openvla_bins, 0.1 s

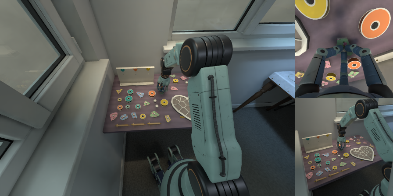R 123 -64 808, 0 60 80, -55 -66 50, 7, tips 0 -11 146, 10 6 146, -11 6 146. Base. Camera 632, 0 -61 -79

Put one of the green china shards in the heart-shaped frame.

135 127 117 128 122 120 0 128 128 128 128 128 128 128 128 128 128 128 128
